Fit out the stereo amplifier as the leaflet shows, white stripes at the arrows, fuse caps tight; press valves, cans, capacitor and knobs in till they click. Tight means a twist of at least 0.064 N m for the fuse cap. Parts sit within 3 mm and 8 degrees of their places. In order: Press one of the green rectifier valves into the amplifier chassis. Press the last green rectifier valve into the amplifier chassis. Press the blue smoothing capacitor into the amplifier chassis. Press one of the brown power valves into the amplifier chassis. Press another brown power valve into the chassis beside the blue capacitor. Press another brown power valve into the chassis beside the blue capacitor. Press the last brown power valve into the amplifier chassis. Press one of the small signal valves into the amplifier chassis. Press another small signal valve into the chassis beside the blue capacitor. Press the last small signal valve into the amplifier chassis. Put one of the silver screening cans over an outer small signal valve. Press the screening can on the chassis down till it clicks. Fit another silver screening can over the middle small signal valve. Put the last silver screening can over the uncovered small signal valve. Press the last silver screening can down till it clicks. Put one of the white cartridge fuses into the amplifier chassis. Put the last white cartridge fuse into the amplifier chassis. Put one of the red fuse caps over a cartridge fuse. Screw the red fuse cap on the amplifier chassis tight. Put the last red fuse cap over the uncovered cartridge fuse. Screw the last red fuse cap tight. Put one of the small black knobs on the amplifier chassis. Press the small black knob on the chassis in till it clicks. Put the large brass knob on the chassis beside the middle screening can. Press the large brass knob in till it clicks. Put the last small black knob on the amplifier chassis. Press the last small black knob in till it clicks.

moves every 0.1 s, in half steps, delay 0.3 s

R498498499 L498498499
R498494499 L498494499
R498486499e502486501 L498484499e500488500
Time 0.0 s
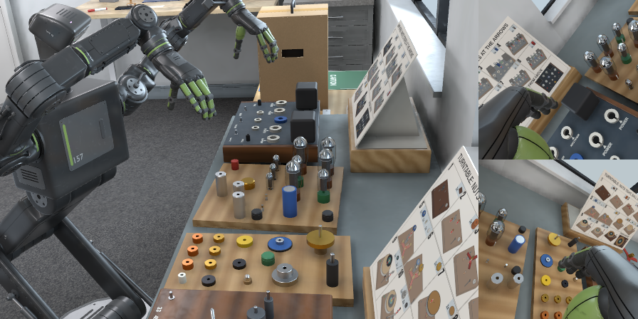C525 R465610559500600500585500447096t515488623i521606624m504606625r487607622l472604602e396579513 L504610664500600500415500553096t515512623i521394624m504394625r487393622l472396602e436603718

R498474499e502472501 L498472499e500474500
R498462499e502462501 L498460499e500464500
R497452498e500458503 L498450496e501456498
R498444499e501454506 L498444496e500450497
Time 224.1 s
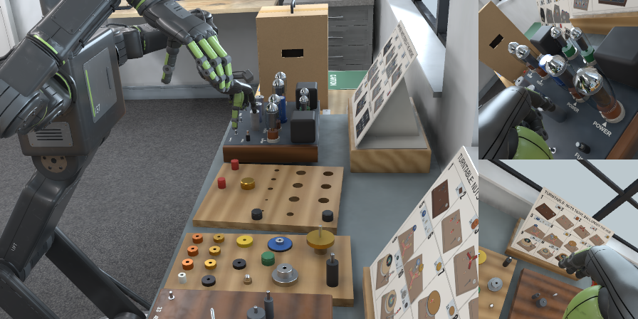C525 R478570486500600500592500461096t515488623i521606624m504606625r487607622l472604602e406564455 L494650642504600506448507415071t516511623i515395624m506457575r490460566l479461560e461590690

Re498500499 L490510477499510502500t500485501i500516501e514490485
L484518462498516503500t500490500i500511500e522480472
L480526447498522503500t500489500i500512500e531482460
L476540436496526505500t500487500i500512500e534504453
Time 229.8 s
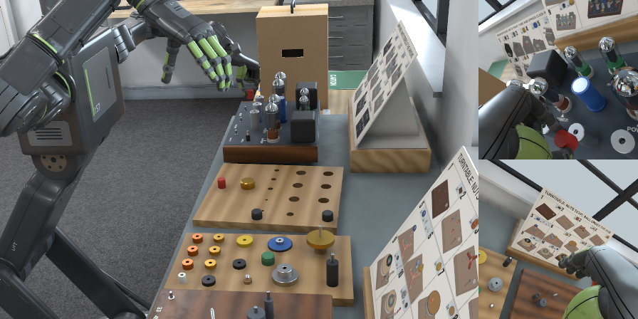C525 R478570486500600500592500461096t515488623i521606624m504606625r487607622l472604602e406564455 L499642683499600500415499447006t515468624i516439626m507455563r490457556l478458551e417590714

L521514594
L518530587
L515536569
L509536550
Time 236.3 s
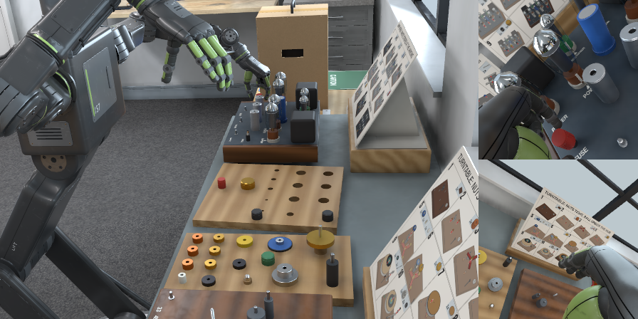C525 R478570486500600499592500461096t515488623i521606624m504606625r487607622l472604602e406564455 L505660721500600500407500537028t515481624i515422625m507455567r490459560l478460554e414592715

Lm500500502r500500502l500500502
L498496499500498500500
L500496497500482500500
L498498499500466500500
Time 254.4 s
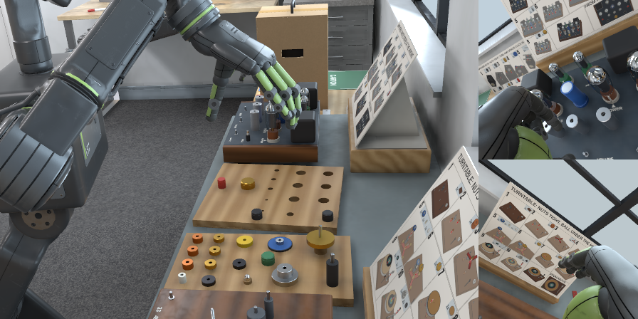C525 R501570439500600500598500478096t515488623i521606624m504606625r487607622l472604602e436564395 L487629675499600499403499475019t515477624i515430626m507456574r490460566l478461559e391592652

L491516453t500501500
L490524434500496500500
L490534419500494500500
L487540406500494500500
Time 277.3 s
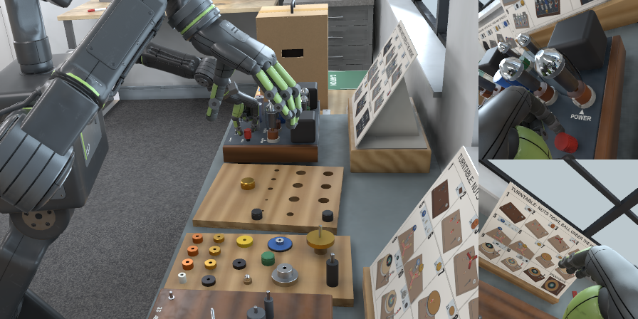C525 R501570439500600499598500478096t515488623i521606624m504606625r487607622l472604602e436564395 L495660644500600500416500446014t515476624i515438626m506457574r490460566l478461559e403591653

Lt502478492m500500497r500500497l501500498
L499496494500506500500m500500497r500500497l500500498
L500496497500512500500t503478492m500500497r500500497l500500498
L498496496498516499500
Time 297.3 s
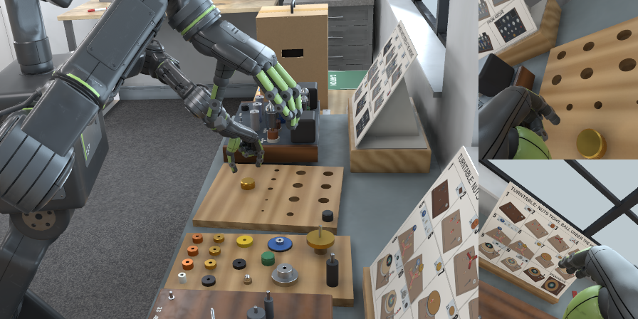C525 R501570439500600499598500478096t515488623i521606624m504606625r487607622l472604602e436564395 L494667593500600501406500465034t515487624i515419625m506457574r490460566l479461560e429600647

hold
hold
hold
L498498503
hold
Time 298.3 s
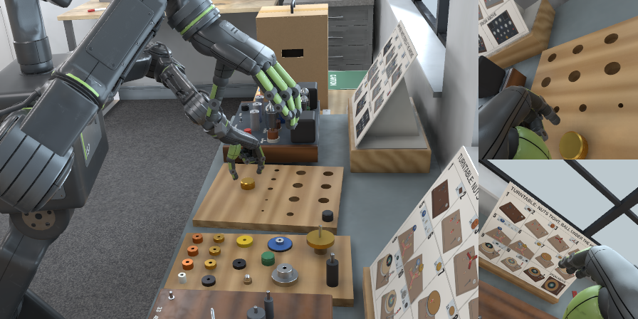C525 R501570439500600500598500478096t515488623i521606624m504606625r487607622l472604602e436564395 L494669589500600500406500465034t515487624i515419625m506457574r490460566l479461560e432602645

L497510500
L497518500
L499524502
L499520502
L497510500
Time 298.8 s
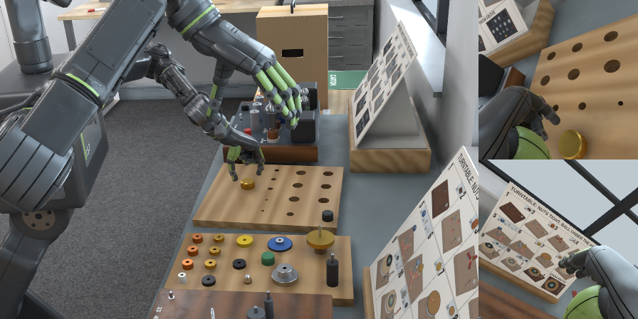C525 R501570439500600500598500478096t515488623i521606624m504606625r487607622l472604602e436564395 L494670589500600500406500465034t515487624i515419625m506457574r490460566l479461560e432603645

hold
L498500499
hold
hold
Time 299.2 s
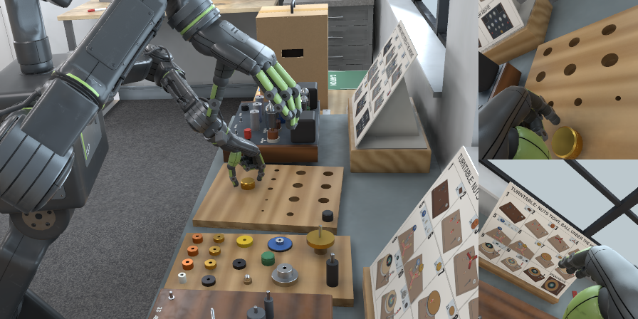C525 R501570439500600499598500478096t515488623i521606624m504606625r487607622l472604602e436564395 L494674590500600500406500465034t515487624i515419625m506457574r490460566l479461560e432605645

Lt500494500i500505500
hold
Lt500494500i500505500
Lt500496500i500505500
Lt500496500i500505500
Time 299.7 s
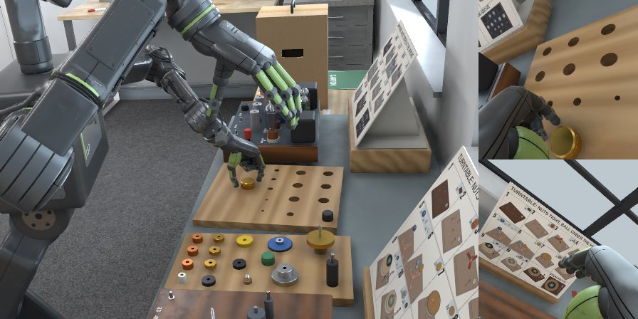C525 R501570439500600500598500478096t515488623i521606624m504606625r487607622l472604602e436564395 L494674589500600500406500465028t515483624i515423625m506457574r490460566l479461560e432605644

Lt500496500i500505500
Lt500496500i500505500
Lt500499500i500502500
Lt500492498i501508498m500500499r500500499l500500499
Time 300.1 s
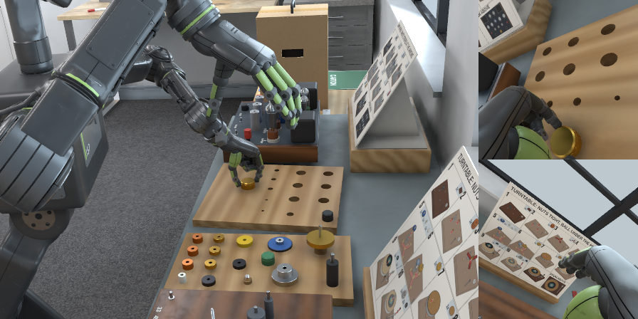C525 R501570439500600500598500478096t515488623i521606624m504606625r487607622l472604602e436564395 L494674589500600500406500465021t515479625i515428625m506457574r490460566l479461560e432605644

Lt501485496i502515496m500500497r500500497l501500497
L497496500t502481495i503518495
L498490503m500500497r500500497l501499497
L498478506t501482495i502518495m500500497r500500497l501500497
L498464516500498500500m500500497r500500497l500500498
L497452533500496500500m500500497r500500497l500500498
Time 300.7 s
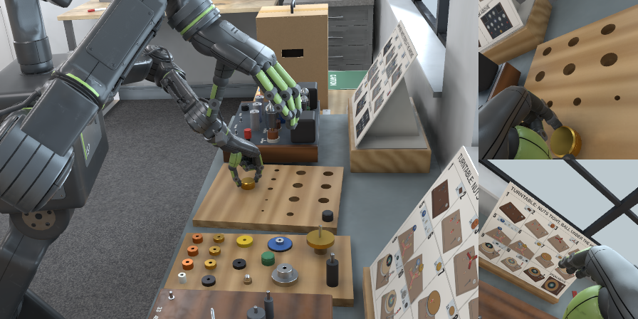C525 R501570439500600500598500478096t515488623i521606624m504606625r487607622l472604602e436564395 L494674589500600500406500465019t515477624i515430625m506457571r490460563l479461557e432605644

L495450559500492500500
L493452584500488500500t501482496m500500497r500499497l500499498
L493456594500486500500
L495454598500484500500
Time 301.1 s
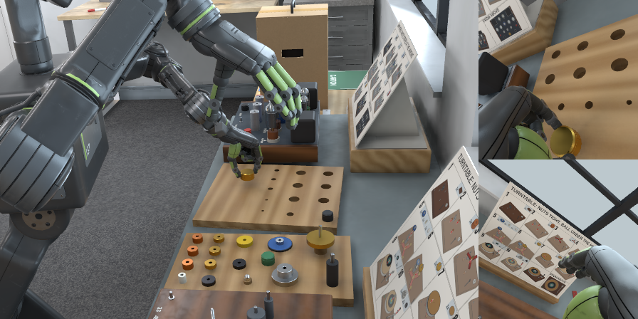C525 R501570438500600500598500478096t515488623i521606624m504606625r487607622l472604602e436564395 L494668593500600500407500464018t515477624i515430625m506457568r491460560l479461554e428601647

L494456596502484501500m500499498r499499499l500499499
L495456595502486501500
L495456598500486500500
L494460596500486500500m500499499r500499499l500499499
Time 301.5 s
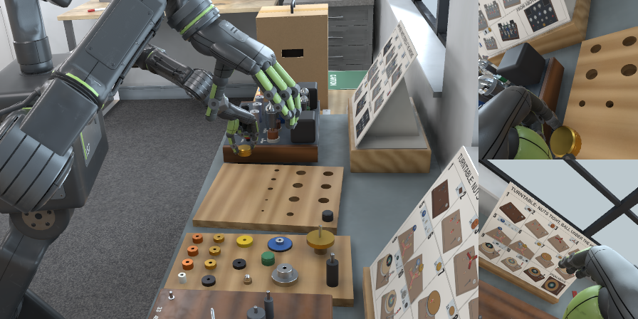C525 R501570439500600500598500478096t515488623i521606624m504606625r487607622l472604602e436564395 L493658613500600500411500454018t515477624i515430625m507457565r491459557l479460552e414594651

L492466598501486498500
L493470601501484498500
L493472601502484501500
L494474602502484501500
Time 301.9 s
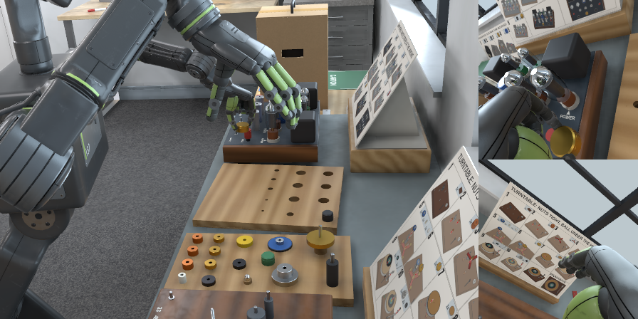C525 R501570439500600500598500478096t515488623i521606624m504606625r487607622l472604602e436564395 L492649634499600500416499445019t515477624i514430625m506455563r490458557l478459551e402590653

L496482600500484500500
L495496598501486498500
L494526589501486498500
L493552578500488500500
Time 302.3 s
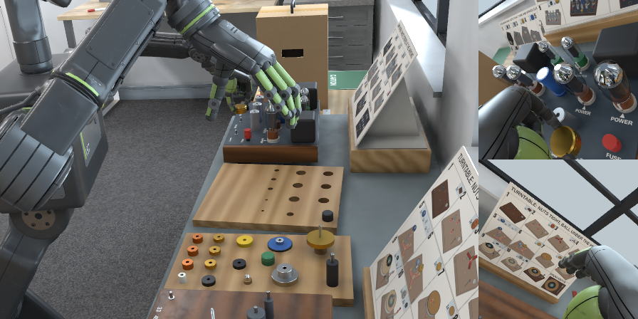C525 R501570439500600499598500478096t515488623i521606624m504606625r487607622l472604602e436564395 L490643656499600500423499436019t515477624i514430625m506455563r490458556l478458551e396588653

L495560562500490500500
L497550546501492498500
L498534529
L498518516503498500500
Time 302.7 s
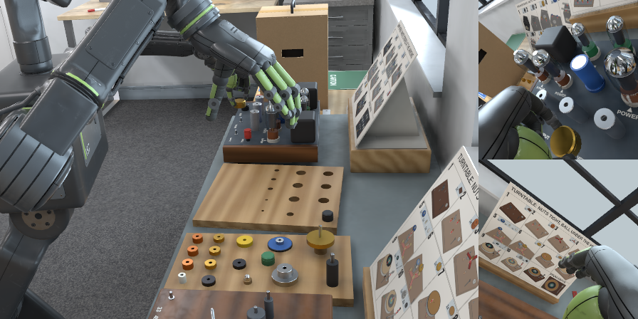C525 R501570439500600499598500478096t515488623i521606624m504606625r487607622l472604602e436564395 L489649676499600499430499428019t515477624i514430625m506455563r490458556l478458551e396589653

L497508508
hold
hold
hold
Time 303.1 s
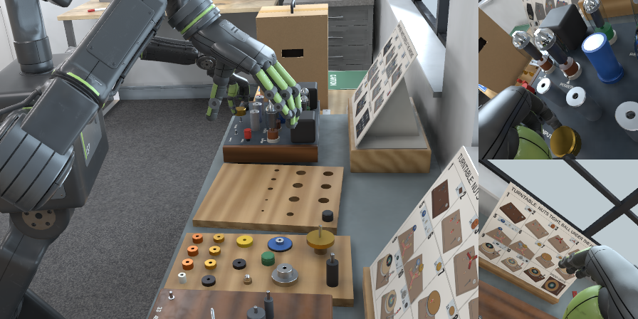C525 R501570439500600499598500478096t515488623i521606624m504606625r487607622l472604602e436564395 L489657684499600500433500426019t515477624i514430625m506455563r490458556l478458551e399590653

hold
L498496496
L499494494
hold
L498496496
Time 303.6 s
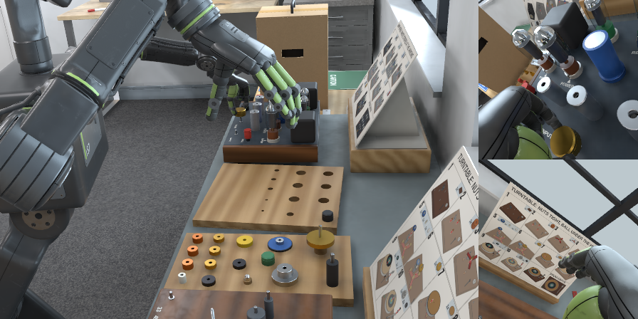C525 R501570439500600499598500478096t515488623i521606624m504606625r487607622l472604602e436564395 L488658684500600501433500426019t515477624i514430625m506455563r490458556l478458551e399590653

hold
hold
hold
L500500497498500499500
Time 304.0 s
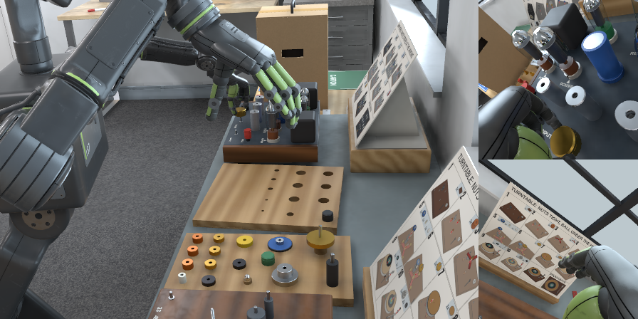C525 R501570439500600499598500478096t515488623i521606624m504606625r487607622l472604602e436564395 L489657684500600501433500426019t515477624i514430625m506455563r490458556l478458551e399590653

L500502497497500498500
L498504496
L497504498
L498506499t500482495i503519495r500499500
L498506499
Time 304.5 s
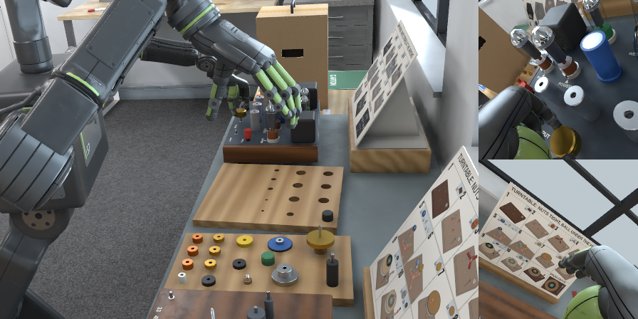C525 R501570439500600499598500478096t515488623i521606624m504606625r487607622l472604602e436564395 L489658683501600499433500426019t515477624i514430625m506455563r490458556l478458551e399590653

L498508499
L498508499
L498508496
L497506498
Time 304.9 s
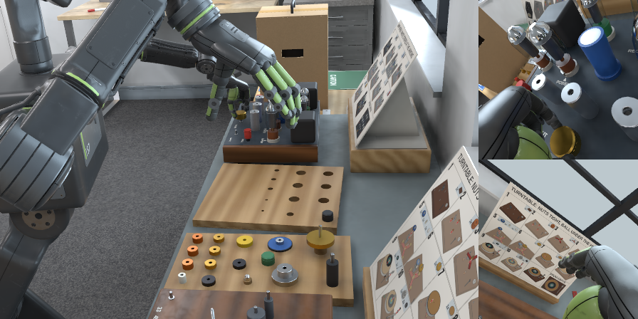C525 R501570439500600499598500478096t515488623i521606624m504606625r487607622l472604602e436564395 L489660683501600499433500426019t515476624i515430625m506455563r490457556l478458551e399590653

hold
hold
hold
hold
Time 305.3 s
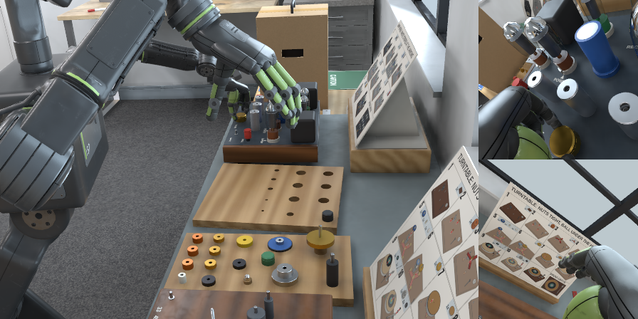C525 R501570439500600499598500478096t515488623i521606624m504606625r487607622l472604602e436564395 L489662683501600499433500426019t514476624i515430625m506455563r490457556l478458551e400590653

L498494499t501487497i502514497
L498492499t500495499i501505499
L498488499t500501500i500499500
L498482496t500503500i500497500
L493478492t500505500i500495500
L487478487t500506500i500494500m500501505r500501502l500502504
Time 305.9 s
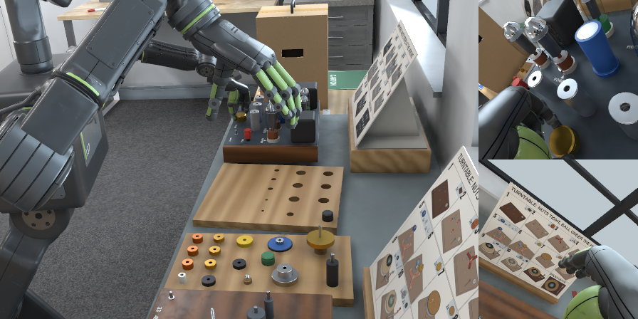C525 R501570439500600499598500478096t515488623i521606624m504606625r487607622l472604602e436564395 L489662683501600499433500426019t514477624i515430625m506455563r490457556l478458551e400590653

L480484480m500501506r500502506l500501503
L476490476502500501500t501502500i500498500m500500506r500501504l501502506
L480500480m500500506l500500503
L485506486m500501505r500500502l500500503
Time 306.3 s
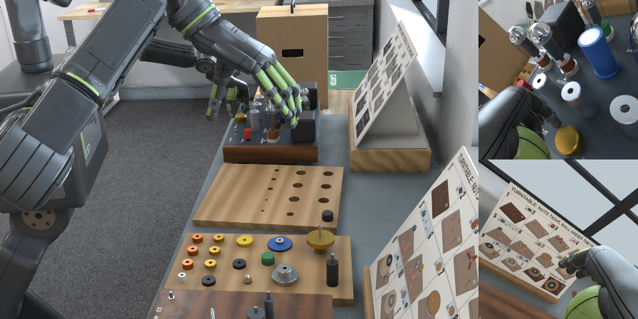C525 R501570439500600499598500478096t515488623i521606624m504606625r487607622l472604602e436564395 L488659682501600499433500426027t514482624i515424625m506455564r490457557l478459552e398589653

L493512492m500501504l500500502
L498514496r500500502
L498516499499500502500r500500502
L497522498r500500502l501500501
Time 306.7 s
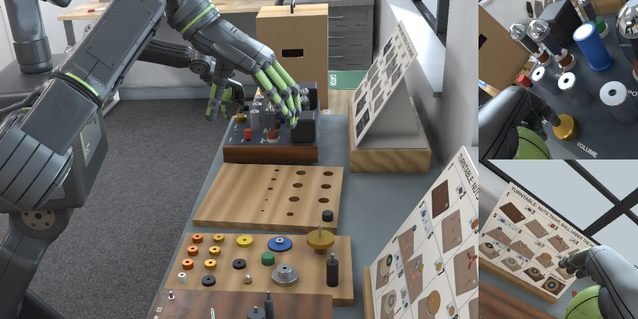C525 R501570439500600499598500478096t515488623i521606624m504606625r487607622l472604602e436564395 L484658678500600500433500426030t515484624i515422625m506456572r490459561l478460557e394588653

L497524498r500500502
hold
L498514499i501499501r500501501l500501501
L498508499r500501501
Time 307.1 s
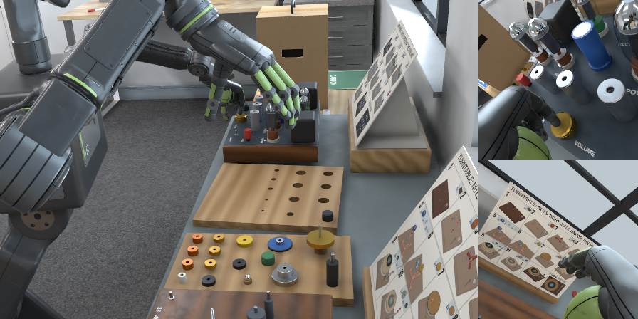C525 R501570438500600500598500478096t515488623i521606624m504606625r487607622l472604602e436564395 L484659678501600501433502426029t515484624i514423625m506457574r490459564l478460558e394588653

L498498499
L498492499
L498492499i501500501
Li500501500
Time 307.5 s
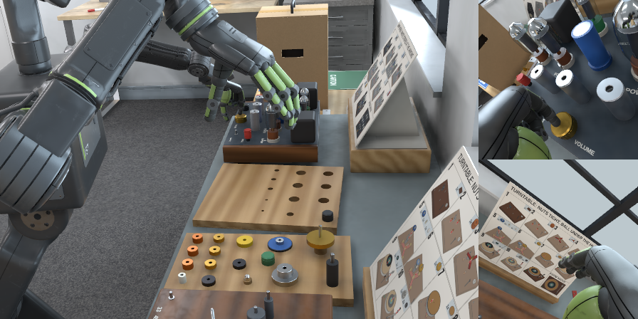C525 R501570438500600500598500478096t515488623i521606624m504606625r487607622l472604602e436564395 L484660678501600501433501426029t515484624i515423625m506457574r490460566l479461560e394588653

hold
hold
L498490499t500502501i500498500
L500482497t500502500
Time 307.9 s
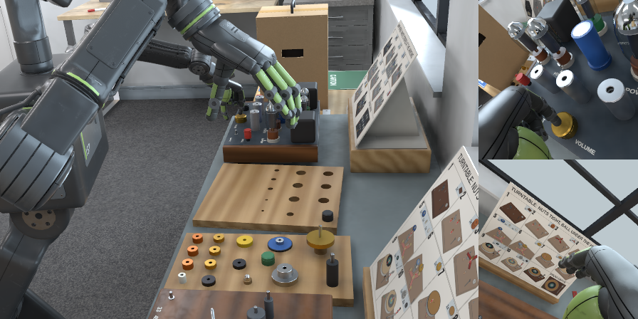C525 R501570439500600499598500478096t515488623i521606624m504606625r487607622l472604602e436564395 L484659678500600500433499426029t515484624i516422626m506457574r490460566l479461560e394588652

L501466496
L503450487
L515442458500498500500
L527444430500496500500
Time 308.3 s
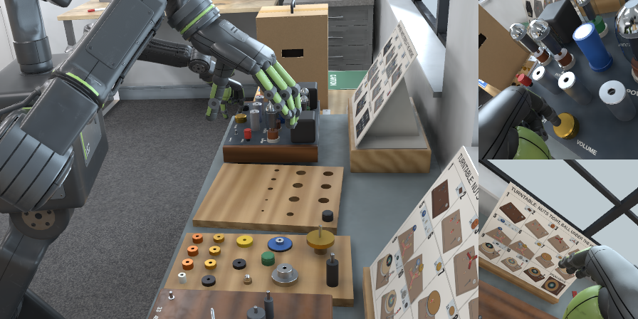C525 R501570439500600499598500478096t515488623i521606624m504606625r487607622l472604602e436564395 L484657678500600499433499426031t515485625i515422626m506457574r490460566l479461560e394587652

L535450413502496501500
L538456405502496501500
L539460404500496500500
L539458404500496500500
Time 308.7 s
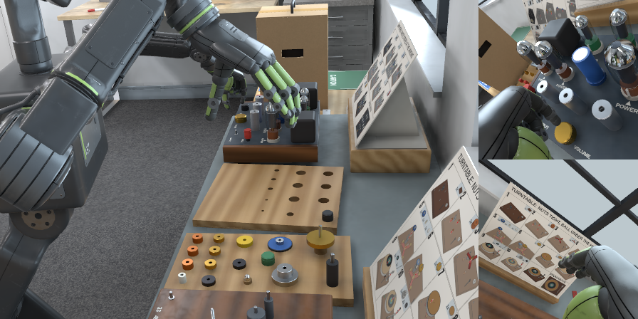C525 R501570439500600499598500478096t515488623i521606624m504606625r487607622l472604602e436564395 L487646670500600499434499425032t515486624i515421626m506457574r490460566l479461560e394587653

L538458405500496500500
L538462403500496500500e581510490
L539478401500496500500e587508482
L539496401500496500500
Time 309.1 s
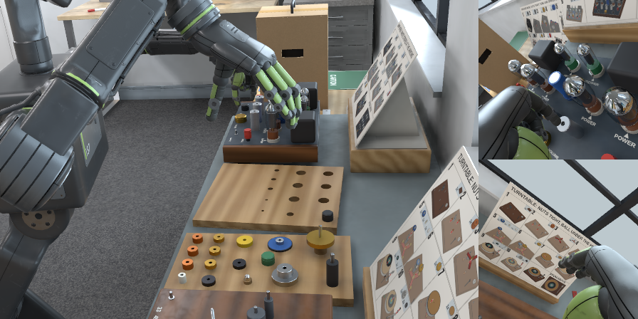C525 R501570439500600499598500478096t515488623i521606624m504606625r487607622l472604602e436564395 L497636647500600500437500422032t515486624i515421626m506457574r490460566l479461560e411592652

L538516403500496500500
L539526401498496499500
L538532403498496499500
L538532403500496500500
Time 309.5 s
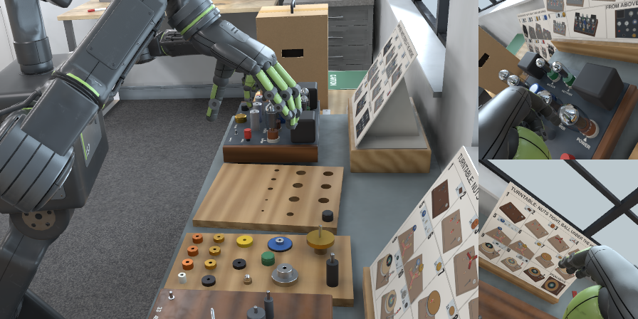C525 R501570439500600499598500478096t515488623i521606624m504606625r487607622l472604602e436564395 L506634625500600500439500420032t515486624i515421626m506457574r490460566l479461560e430594647

L538534403500496500500e586516438
L539532404500496500500
L539530404498496499500
L536534404498496499500
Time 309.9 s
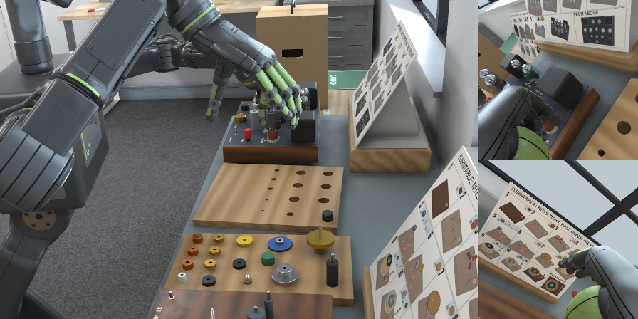C525 R501570439500600499598500478096t515488623i521606624m504606625r487607622l472604602e436564395 L514640607500600500442500419032t515486624i515421626m506457574r490460566l479461560e444599639

L538534405500496500500
L539532404500496500500
L538532403500496500500e552514406
L536532404498496499500e545508406
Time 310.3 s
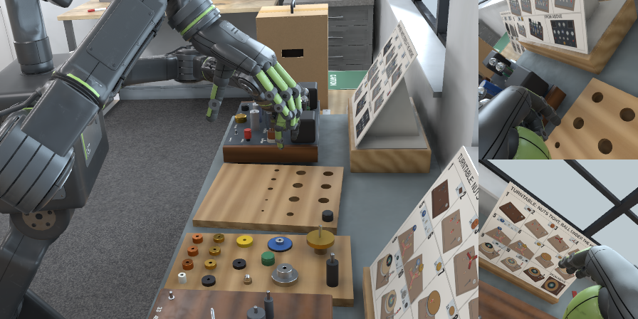C525 R501570438500600499598500478096t515488623i521606624m504606625r487607622l472604602e436564395 L523648586500600500444500417032t515486624i515421626m506457574r490460566l479461560e460603624

L538530405498496499500
L537530410498496499500
L532528419500496497500
L527524432
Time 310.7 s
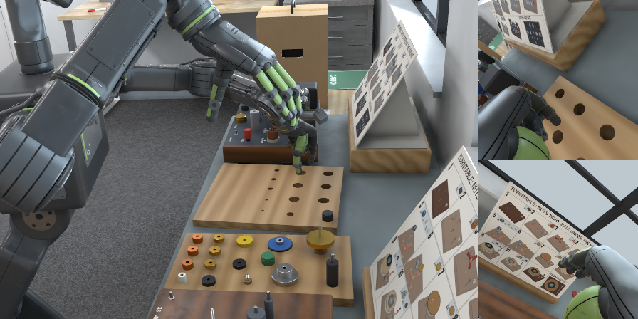C525 R501571438500600499598500478096t515488623i521606624m504606625r487607622l472604602e436564395 L532655564499600500447499415032t515486624i515421626m506457574r490460566l479461560e472607603

L520516452500498500500
L512508469
L504502485
hold
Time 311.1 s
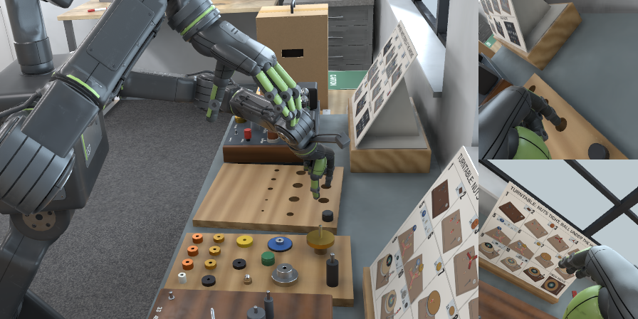C525 R501571438500600500598500478096t515488623i521606624m504606625r487607622l472604602e436564395 L540662545499600500450500414032t515486624i515421626m506457574r490460566l479461560e477609579

hold
hold
hold
hold
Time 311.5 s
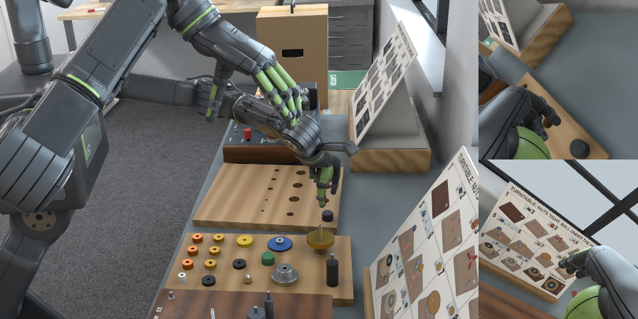C525 R501570438500600500598500478096t515488623i521606624m504606625r487607622l472604602e436564395 L542663542499600500450499413032t515486624i515421626m506457574r490460566l479461560e477610576

L499498504
L498498506
hold
L498498503
hold
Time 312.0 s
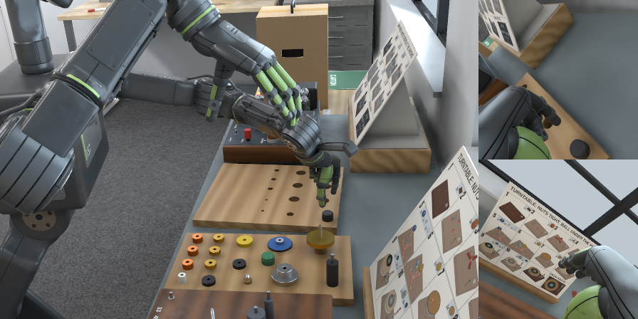C525 R501570438500600500598500478096t515488623i521606624m504606625r487607622l472604602e436564395 L542663542499600500450500413032t515486624i515421626m506457574r490460566l479461560e477610577

hold
L497510500t500497500i500502499
L496524502t500491500i500508499m500500499r500500499l500499498
L494538501500500497500t500497500i500503500m499500500r499500500l500500499
L496546499t501491499i501509499m500500498r500500499l500500499
